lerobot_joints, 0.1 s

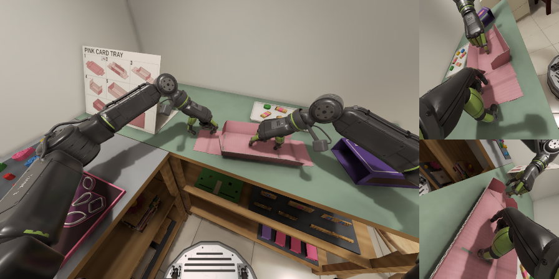R joints 70 62 -62 111 96 -67 -38, 457 -204 815, 21 -5 -98, 20 98 -1, 52, tips 13 2 124, 12 94 124, 6 44 73, -10 41 65, -21 39 59. L joints 80 26 -69 77 104 -75 -43, 515 27 826, 0 -5 -100, 2 100 -5, 36, tips 16 -12 114, 15 -82 115, 6 -43 74, -10 -40 66, -21 -39 60. Torso joints 234. Base. Head 0 45. Camera 99 0 1206, 71 0 -70, 0 -100 0
{"right_j1.pos": 70.3, "right_j2.pos": 61.8, "right_j3.pos": -62.1, "right_j4.pos": 110.5, "right_j5.pos": 96.0, "right_j6.pos": -66.5, "right_j7.pos": -37.9, "right_grip.pos": 54, "right_thumb_x.pos": 13.0, "right_thumb_y.pos": 1.8, "right_thumb_z.pos": 124.3, "right_index_x.pos": 12.0, "right_index_y.pos": 94.1, "right_index_z.pos": 124.4, "right_middle_x.pos": 6.5, "right_middle_y.pos": 43.5, "right_middle_z.pos": 72.8, "right_ring_x.pos": -9.6, "right_ring_y.pos": 40.8, "right_ring_z.pos": 64.6, "right_little_x.pos": -20.9, "right_little_y.pos": 38.9, "right_little_z.pos": 59.0, "left_j1.pos": 79.7, "left_j2.pos": 25.8, "left_j3.pos": -68.6, "left_j4.pos": 77.4, "left_j5.pos": 103.9, "left_j6.pos": -74.5, "left_j7.pos": -43.0, "left_grip.pos": 37, "left_thumb_x.pos": 15.5, "left_thumb_y.pos": -12.1, "left_thumb_z.pos": 113.7, "left_index_x.pos": 15.4, "left_index_y.pos": -81.9, "left_index_z.pos": 114.6, "left_middle_x.pos": 6.2, "left_middle_y.pos": -43.5, "left_middle_z.pos": 74.3, "left_ring_x.pos": -9.9, "left_ring_y.pos": -40.3, "left_ring_z.pos": 66.2, "left_little_x.pos": -21.2, "left_little_y.pos": -39.2, "left_little_z.pos": 59.8, "t1.pos": 234.1, "forward.pos": 0.0, "left.pos": 0.0, "turn_left.pos": 0.0, "pan.pos": 0.0, "tilt.pos": 44.9}

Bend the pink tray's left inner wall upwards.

{"right_j1.pos": 69.9, "right_j2.pos": 60.8, "right_j3.pos": -63.8, "right_j4.pos": 109.9, "right_j5.pos": 93.8, "right_j6.pos": -67.7, "right_j7.pos": -37.1, "right_grip.pos": 55, "right_thumb_x.pos": 15.1, "right_thumb_y.pos": 0.5, "right_thumb_z.pos": 124.3, "right_index_x.pos": 15.4, "right_index_y.pos": 92.5, "right_index_z.pos": 125.4, "right_middle_x.pos": 6.5, "right_middle_y.pos": 43.5, "right_middle_z.pos": 72.5, "right_ring_x.pos": -9.6, "right_ring_y.pos": 40.9, "right_ring_z.pos": 64.1, "right_little_x.pos": -21.0, "right_little_y.pos": 39.3, "right_little_z.pos": 58.5, "left_j1.pos": 77.9, "left_j2.pos": 25.8, "left_j3.pos": -68.7, "left_j4.pos": 77.1, "left_j5.pos": 103.2, "left_j6.pos": -73.5, "left_j7.pos": -44.3, "left_grip.pos": 33, "left_thumb_x.pos": 15.5, "left_thumb_y.pos": -15.9, "left_thumb_z.pos": 111.3, "left_index_x.pos": 15.5, "left_index_y.pos": -78.1, "left_index_z.pos": 112.9, "left_middle_x.pos": 6.2, "left_middle_y.pos": -43.6, "left_middle_z.pos": 73.7, "left_ring_x.pos": -9.9, "left_ring_y.pos": -40.3, "left_ring_z.pos": 65.2, "left_little_x.pos": -21.1, "left_little_y.pos": -39.2, "left_little_z.pos": 58.9, "t1.pos": 233.6, "forward.pos": 0.0, "left.pos": 0.0, "turn_left.pos": 0.0, "pan.pos": 0.0, "tilt.pos": 44.9}
